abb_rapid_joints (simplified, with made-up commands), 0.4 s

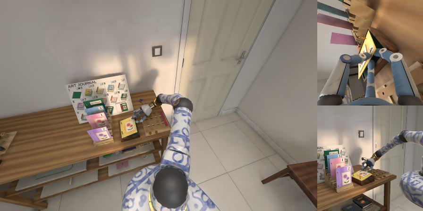R joints -122 -80 -140 62 18 74 68, 574 -149 882, 23 87 -44, -29 -37 -88, 15, tips 0 -8 143, 18 7 147, -16 12 147. Torso joints 573. Base. Camera 3 98 1601, 55 -46 -70, -65 -76 0
MoveAbsJ [-121.8,-79.9,-140.3,62.2,17.7,74.3,68.1], v10, fine, tool0;
g_MoveTo 15.4;
Set_thumb [0.0,-8.1,143.2];
Set_index [17.6,6.7,146.7];
Set_middle [-16.0,12.3,147.0];
Set_torso [573.4];
Set_base [0.0,0.0,0.0];

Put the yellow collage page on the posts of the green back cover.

MoveAbsJ [-119.8,-78.7,-138.5,63.2,12.8,73.2,70.3], v50, fine, tool0;
g_MoveTo 16.2;
Set_thumb [0.0,-7.4,143.1];
Set_index [17.1,8.0,147.4];
Set_middle [-16.5,12.5,147.0];
Set_base [0.0,0.1,0.0];
